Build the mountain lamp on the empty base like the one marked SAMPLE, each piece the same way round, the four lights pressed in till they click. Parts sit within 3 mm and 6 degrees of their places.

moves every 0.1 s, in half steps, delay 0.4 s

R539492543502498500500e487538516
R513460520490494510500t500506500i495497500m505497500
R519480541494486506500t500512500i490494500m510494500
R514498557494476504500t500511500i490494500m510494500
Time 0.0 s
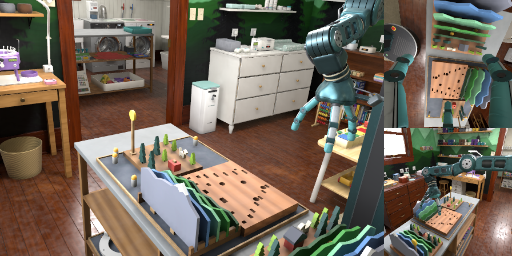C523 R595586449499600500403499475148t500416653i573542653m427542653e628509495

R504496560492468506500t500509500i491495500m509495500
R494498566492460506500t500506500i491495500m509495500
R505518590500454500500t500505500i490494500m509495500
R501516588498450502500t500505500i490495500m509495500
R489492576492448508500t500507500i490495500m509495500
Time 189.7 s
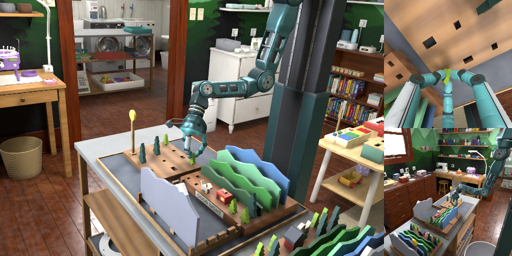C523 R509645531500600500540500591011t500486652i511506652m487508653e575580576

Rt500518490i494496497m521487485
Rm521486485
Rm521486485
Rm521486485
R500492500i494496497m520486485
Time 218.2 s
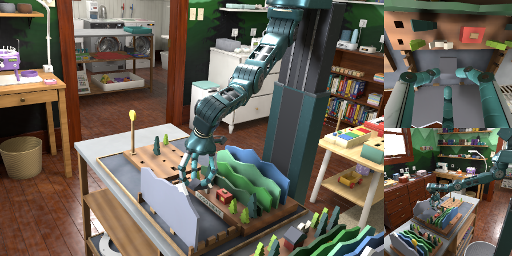C523 R513633467493599486523488403040t500474652i523513651m472516652e553568515

R536488495508440502500
R538488495508440502500
R536492497508442500500
R536494499506440500500
R536496501506440500500
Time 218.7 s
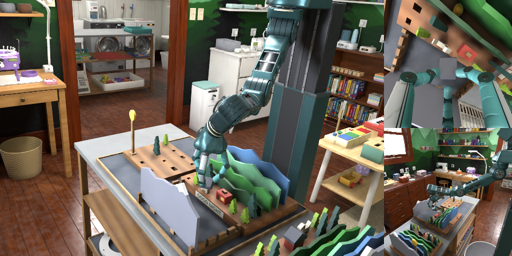C523 R522630464498600492572496430040t500474652i523513651m472516652e563579517

R534502501504444500500
R530508503504450500500
R526516503504458500500
R520520503502468500500
R512526502500480500500
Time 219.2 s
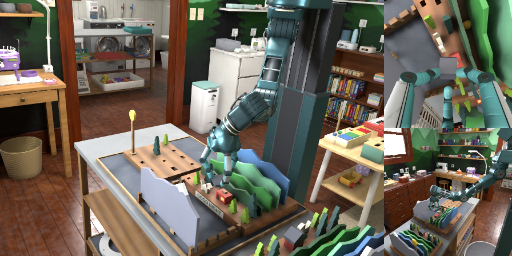C523 R532628464500600498598499479040t500474652i523513651m472516652e570589522

R506526502500490500500
R502516500500496500500
hold
hold
hold
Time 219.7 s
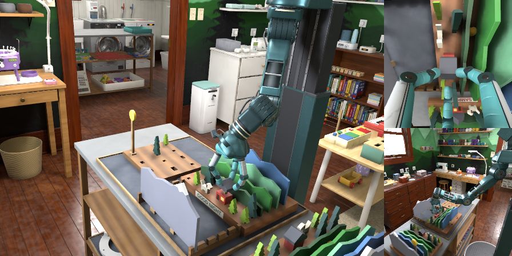C523 R537633465500600500600500509040t500474652i523513651m472516652e573594527

R500502502500500502500
R500504502502500504500
R502504502502498506500
R500504500502498506500
R500504500502498504500
R500502500502500502500
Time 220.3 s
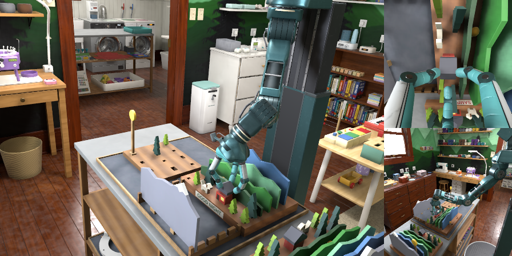C523 R537635465499600500599501510040t500474652i523513651m472516652e574595527

R500504502
R500506502
R500510500
R500510500
R500508500
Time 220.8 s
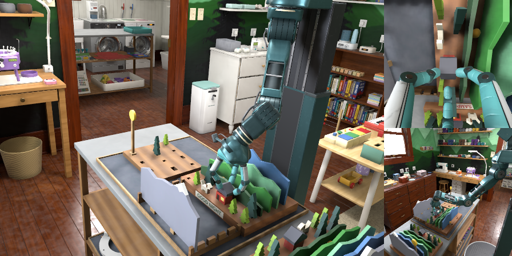C523 R537636465495600502599504512040t500474652i523513651m472516652e575595528

hold
hold
Rt500491500i499500498
Rt500485499i510506499
Rt500482498i510506498
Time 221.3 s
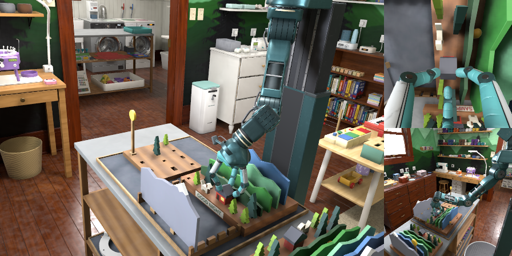C523 R537638465495600502599504511040t500474652i523513651m472516652e575595528

Rt500490499i512507499
Rt500503501i503502501
Rt500509502i498499503
Rt500509502i496498503
Ri496498502
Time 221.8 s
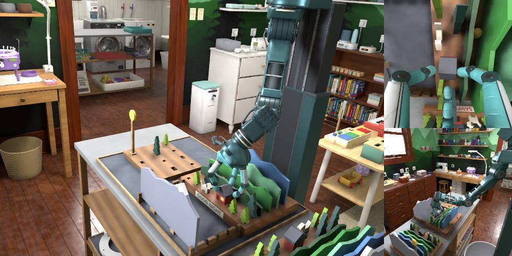C523 R537638465495600502599504511056t500458650i530517649m472516652e575596528

hold
hold
hold
R500492500
R500482500
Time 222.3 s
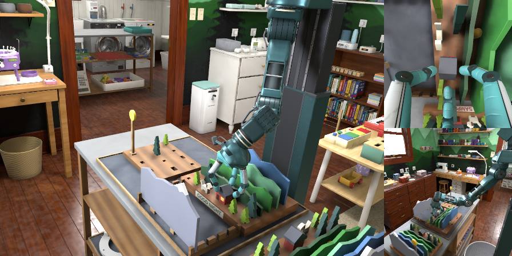C523 R537638465495600502599504511050t500467652i530517652m472516652e575596528

R500472500
R500468500
R500480500
hold
hold
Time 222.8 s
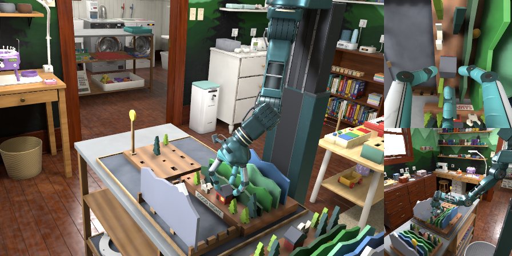C523 R537635465495600502599504511049t500467652i529517652m472516652e575595527

R482492491500494502500t500503500i498499500m501499500
R465484481500488502500t500508500i493496500m506496500
R445476470498484502500t500503499i496498499m503498499
R431472464498478504500t500513495i483490493m517490493
R417464457496474504500t500504500i498499500m502499500
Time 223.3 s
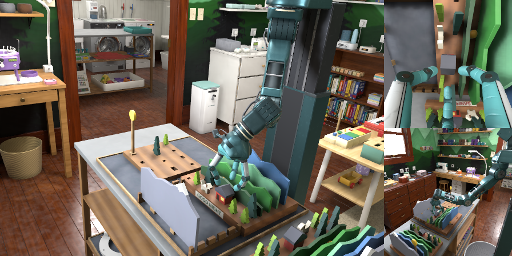C523 R537632465495600502599504512049t500467652i529517652m472516652e574594527

R408460453494470506500t500501502i499499502m500500502
R406460453494468508500t500497502i503502503m497502503
R409462455494470508500t500512494i484491492m516491492
R421468461494474508500t500501500i499500500m500500501
R433476468494476508500t500505498i493496497m506497497
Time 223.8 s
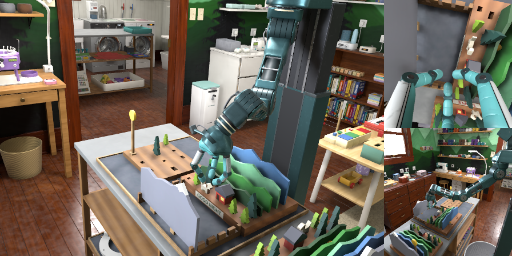C523 R516623454492600498594508534029t500477652i520511651m481511651e563582520

R449486476494480506500t500494503i508505504m492505504
R465494485496486504500t500496502
R478508491498492504500
R486516496498494502500
R494512498
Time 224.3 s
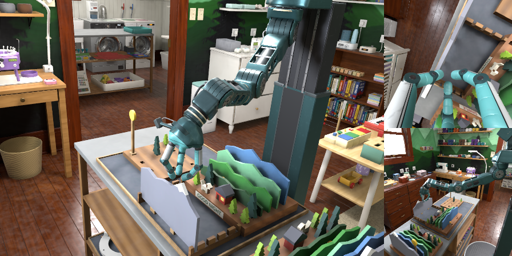C523 R496616444487599492583515554017t500481650i514508650m486508649e551566516

hold
hold
hold
R502510500
R500520500498500500500
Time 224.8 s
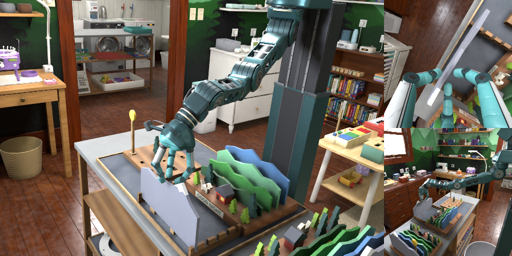C523 R493618443486599490580517558029t500477652i520511652m480511652e549563515

R500524500
R500524500
R500522500
R500514500
R500508500
R500504500
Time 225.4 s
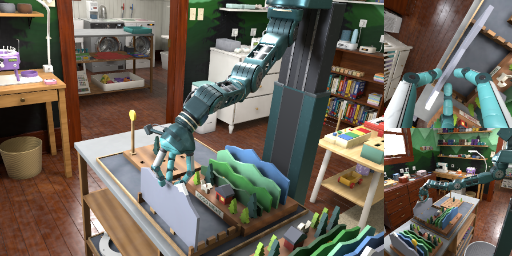C523 R493622443486598489580517558029t500477652i520511652m480511652e549564516

hold
hold
Rt500503500i499499500m501499500
Rt500508500i494496500m506496500
Rt500507500i495497500m505497500
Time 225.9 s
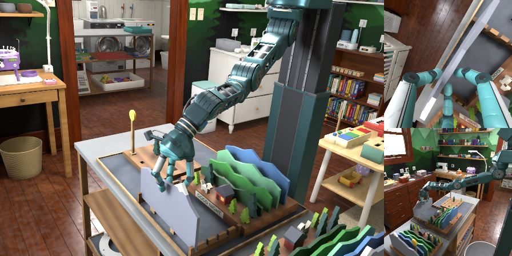C523 R493625443486598489580517558029t500477652i520511652m480511652e549563515

Rt500508496i489494495m511494495
Rt500502500i499499500m501500500
Rt500499500i498499501m502499501
Rt500498501
Ri497498501m502499501
Rt500508496i491495495m508495495
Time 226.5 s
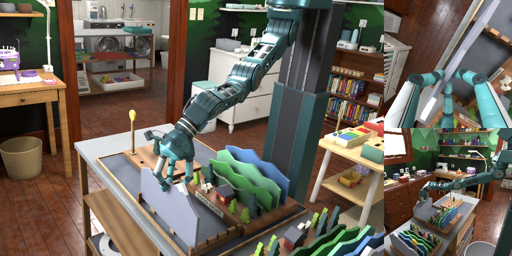C523 R493625443486598489580517558013t500484652i512507650m488507650e549563515

Rt500521489i477487483m523487484
Rt500531480i468481469m532481470
Rt500533478i469482470m530482471
Ri471483472
Rm528484473
hold
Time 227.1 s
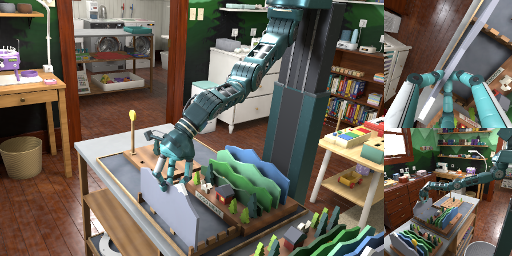C523 R493625443486599489580517558005t500483652i507504649m494504649e549563515

hold
R498496498
R498486498e500484498
R498472498e500470498
R498458498e502462500
R500450500e502466502
R500444500e502468502
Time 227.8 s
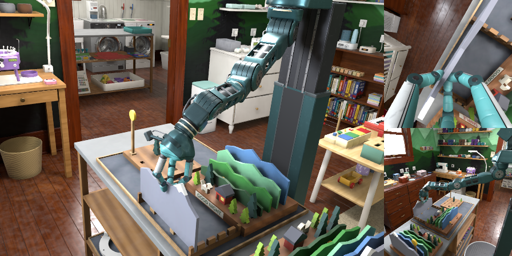C523 R493625443487599490580517558004t500483652i506503648m494503648e549562515

R502452502t500532479i472484473e502466502
R502452500e502460500
R502456502e500458500
R500454500e500456500
R500458500e500458500
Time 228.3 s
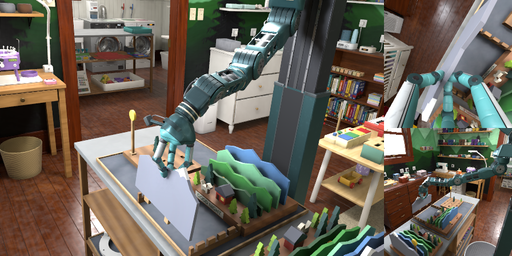C523 R493611443486598489580517558003t500484652i505503648m495503648e549551515

R500456500e500460500
R500458502e500460500
R500456502e500456500
R500456500e500454500
R500456500e500456498
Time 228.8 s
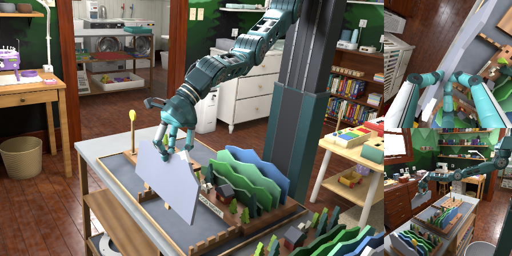C523 R493601443486598489580517558003t500484652i505503648m495503648e549541515

R502464500e500456498
R502476502e500460498
Re498480498
hold
hold
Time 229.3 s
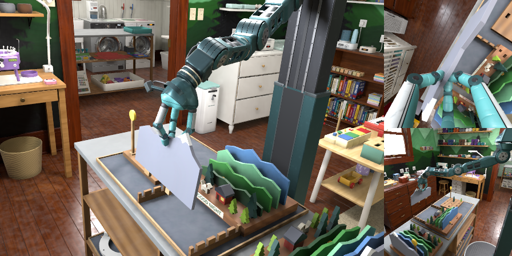C523 R493590443486598489580517558003t500484652i505503648m495503648e549530515

R498496498
hold
R502496500
R508496504502502500500
R516498509504502498500
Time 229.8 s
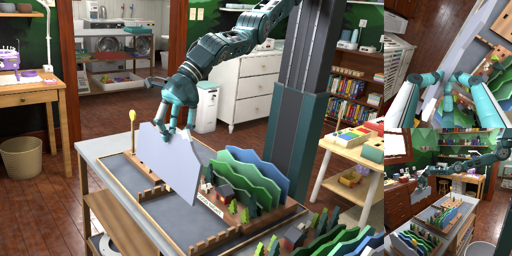C523 R493588443486599489580517558003t500484652i505503648m495503648e549524515

R526498513504504496500
R535498519504504494500
R547496530506504494500
R559494538508504494500
R570492546508504492500
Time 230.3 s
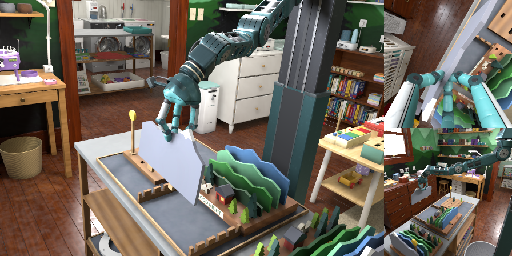C523 R496588444488599492581515557003t500484652i505503648m495503648e551529516

R578490555508504492500
R586490561508502492500
R588490565506502492500
R590490567506500492500
R590490569506500492500
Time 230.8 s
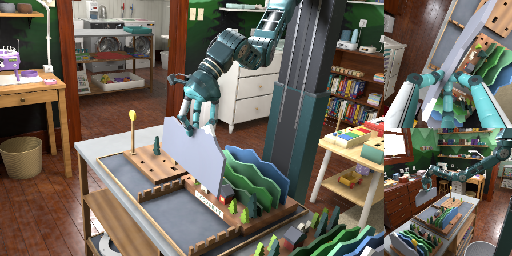C523 R510587454493600497583508555003t500484652i505503648m495503648e558543521

R590490569506500492500
R588492569506500492500
R588494569506498492500
R588498567506498492500
R584506565504498494500
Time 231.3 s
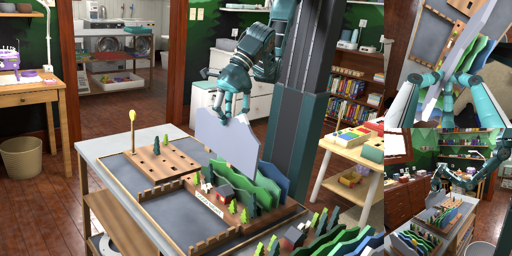C523 R537584473499600502584500554003t500484652i505503648m495503648e572562534

R578514561502496494500
R564524552
R553536542500498500500
R541554531498498504500
R529570523496498506500
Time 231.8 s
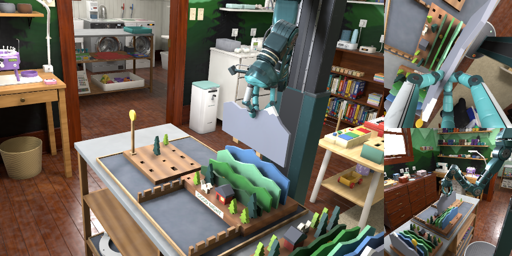C523 R558584490504600504583494556003t500484652i505503648m495503648e580569543

R519580517494498506500
R512580510494498506500
R506570506496498506500
R504558504496498504500
R502542502
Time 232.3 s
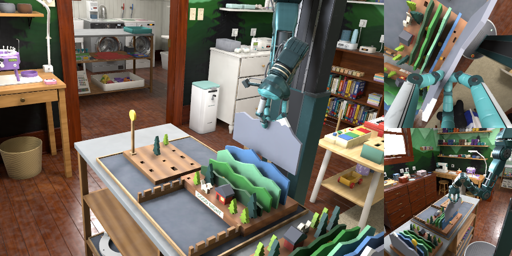C523 R570601499501600501582498558003t500484652i505503648m495503648e589578564

R500528500
R500514500
hold
hold
hold
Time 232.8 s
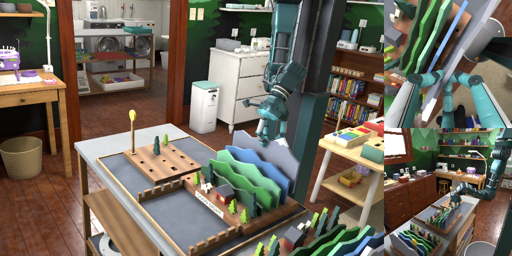C523 R571615500498600499581502559003t500484652i505503648m495503648e590580573

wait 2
R500502500
R500508500
R502510500
R500510500
R500510500
R500508502
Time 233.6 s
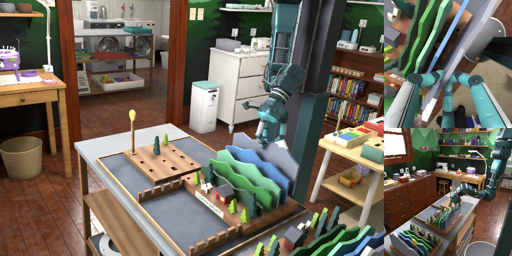C523 R571617500498600499581502559003t500484652i505503648m495503648e590580574

R500508502
R500508500
R500510500
R500508500
R500504502
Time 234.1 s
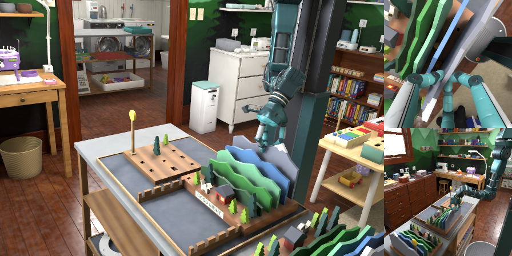C523 R571619500498600499581502559003t500484652i505503648m495503648e590580575

hold
R500500500
hold
Rt500526485i476486480m523487480
Rt500511495i490494493m510494493
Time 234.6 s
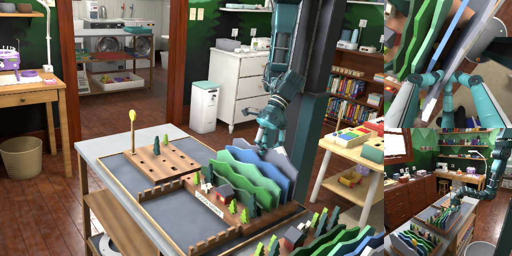C523 R571622500498600499581502559003t500484652i505503648m495503648e590580575

Rt500499500i501500500m499500500
Rt500499500
Rt500499500i501501500m499501500
Rt500499500i501501500m499501500
Rt500496499i505503500m495503500
Rt500495500i510506502m490506502
Ri510506503m490506503
Rt500499501
Rt500501500m496502502
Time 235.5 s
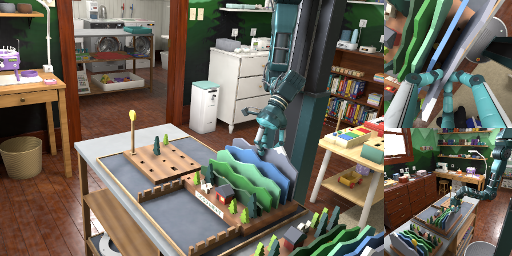C523 R571622500498600499581502559010t500480652i509505649m491505649e590580575

R500494500i502501501
R500484500t500501500
R500474500
R500470500
R500478500
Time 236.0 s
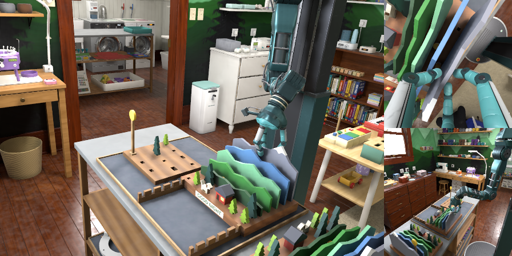C523 R571621500498600499581502559028t500477652i519511652m481511652e590580575

hold
hold
hold
R500482500t500501500
R498464502
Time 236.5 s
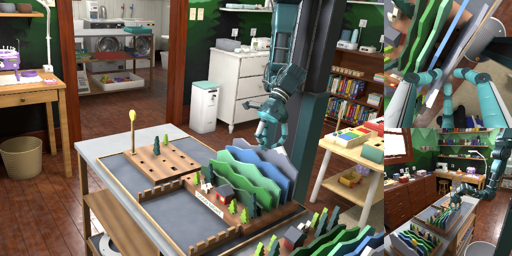C523 R571616500498600499581502559028t500477653i519511652m481511652e590580574

R488462508498506500500
R473470517498514500500
R453482530500524498500
R437492542500532496500
R420504553500538494500
R412512561500544494500
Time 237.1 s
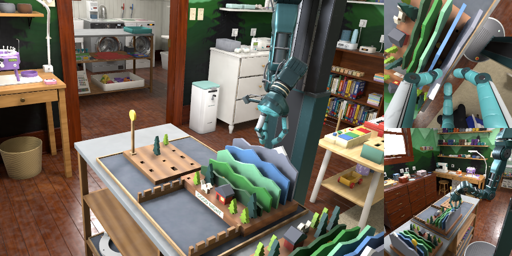C523 R569609501498600498583503556027t500478652i519511652m481511652e590580572

R408518563500546494500
R410522565500546494500
R410524567500546496500
R410524567500546496500
R408526567500546496500
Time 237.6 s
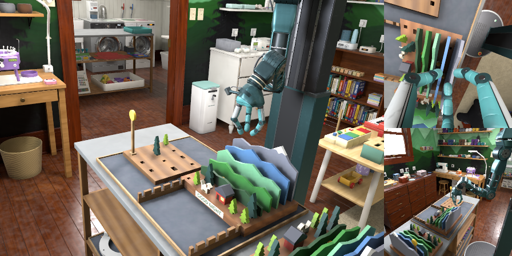C523 R550609514503600497597498525027t500478652i519511652m481511652e587580576

R410526567500544496500
R410526567500542494500
R410526569500544494500
R412526569500544496500
R412526569500542496500
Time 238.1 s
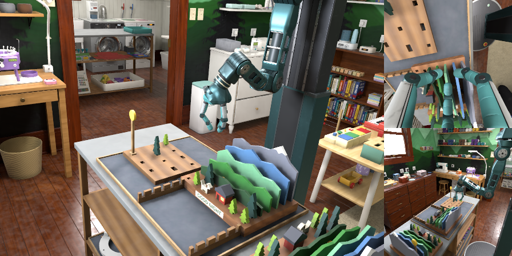C523 R526616533507600494598492483027t500478652i519511652m481511652e582580576

R414528571500540494500
R416528571500540494500
R418530567500538494500
R426534563500534496500
R440536554498528498500
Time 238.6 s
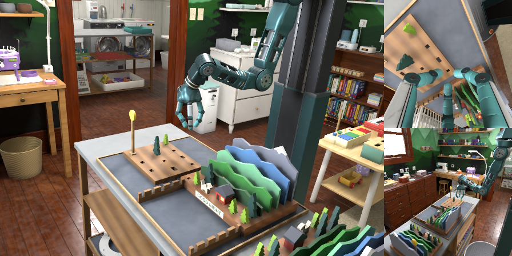C523 R504622549510599490585486449027t500478652i519511652m481511652e571578574

R457536541498522498500
R473536525500514500500
R485534516
R496520506500502500500
hold
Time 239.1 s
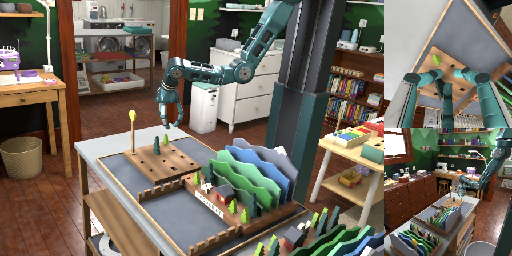C523 R483632568513598483561479424027t500478652i519511652m481511652e550570577

R500500500
hold
R500502500
R500510500
R500518500
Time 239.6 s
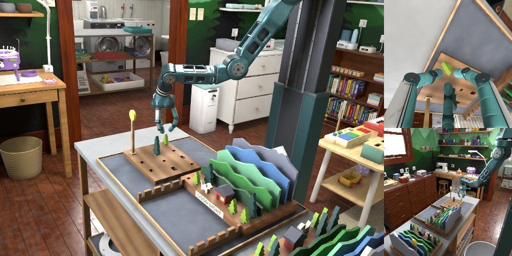C523 R480638571512598483557479421027t500478652i519511652m481511652e548569577

R502524500
R502526500
R500522502
R498514502
R500508500
hold
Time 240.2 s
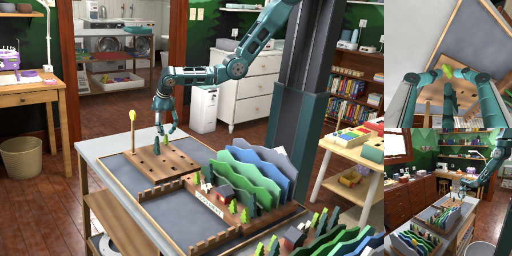C523 R481642571512598483558479421027t500478652i519511652m481511652e547568577

R502502500
R500502500
hold
hold
Rt500503500i498499500m502499500
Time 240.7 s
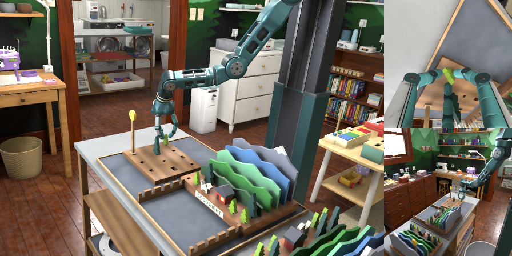C523 R480645571512598483558479421027t500478652i519511652m481511652e547568577

Rt500505500i493496500m507496500
Rt500505500i491495500m509495500
Rt500505500i496498500m504498500
Rt500505500i496498500m504498500
Rt500503498i495497497m505497497
Rt500510494i483490490m516491490
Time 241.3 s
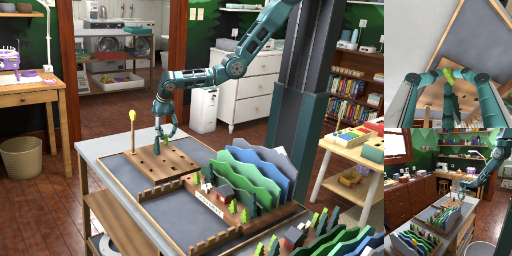C523 R480645571512598483558479421020t500482652i516509653m484509652e547568577

Rt500517489i474485481m526485481
Rt500519488i470483476m530483476
Rt500516489i466480470m534480470
Rt500512493
Rt500508495i465480469m534481470
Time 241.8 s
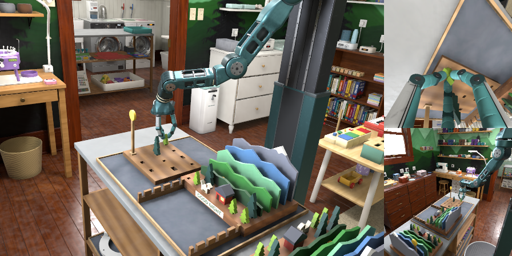C523 R480645571512598483558479421007t500492649i512507652m489507652e547568577

Rt500507496i465481469m534481470
Rt500506497i466482471m533482472
Rt500505497i467482471m533483472
R500496500t500505498i467483472m532483473
R500484500t500504498i468484473m532484474
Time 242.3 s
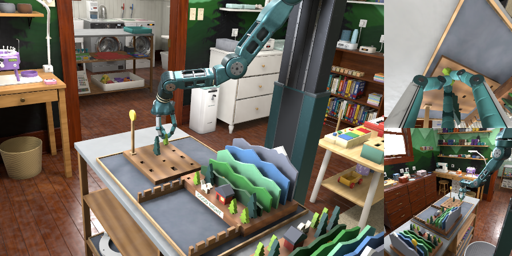C523 R480645571512598483558479421000t500500644i511506652m489506651e547568577

R502472498i467484473m533484473
R502466490502502500500t500503498i468485474m532485474
R505466476t500503499i468485474m532486475
R510470454t500502500i467485474m532486475
R516478433500500498500i466485472m533485473
R525486411500502496500t500503499i466485472m533485473
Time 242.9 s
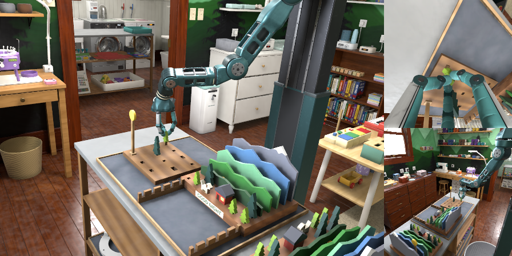C523 R481640570512598483557479421001t500499644i511506652m489506651e548569577

R532490395t500502499i467486474m532487475
R536490389500500498500t500501500i468487475m532487475
R536490387i468487475m532488476
R538492387500500498500t500501501i466486473m533487474
R540494389i466486472m534486473
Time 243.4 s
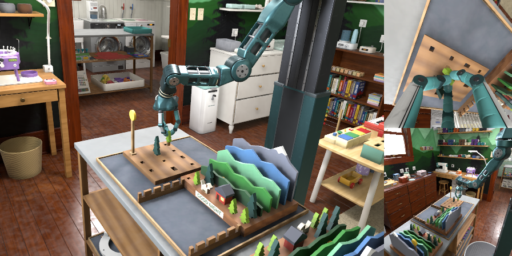C523 R486635551513598484556479420001t500499645i511506652m489506651e550569569

R540494391500500500500t500500501i467487473m533487473
R542494395i468487474m532488475
R539498407t500499502i468488475m532488476
R535502421498498502500t500498502i468488476m531489476
R528508437i468488476m531489477
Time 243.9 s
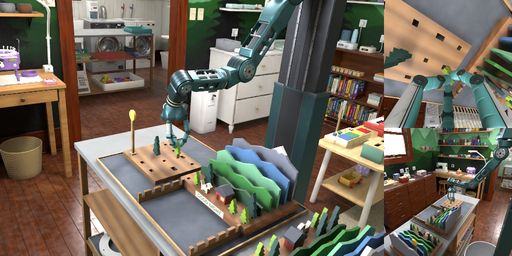C523 R495633523514598485556480420001t500499645i511506652m489506651e551566558

R521516457498498502500t500497502i468489476m531489477
R513520476i468489476m531489477
R506520492498500500500i469489476m531489477
R502512498t500500501i468488475m532489476
Rt500501500i467488475m532488475
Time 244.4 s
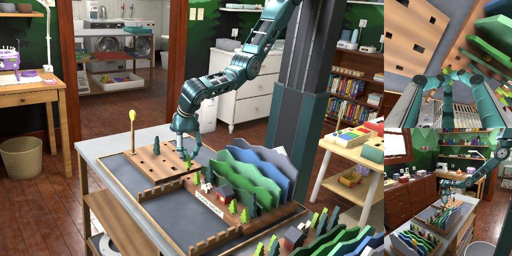C523 R505634501512598484557480420002t500497646i511506652m489506651e552560543

Rt500502500i467488475m533488475
Rt500501500i467488475m532488475
Ri468488475m532489475
R500502500504500502500t500500501i468489476m532489476
R500504498508500504500i468489476m531489477
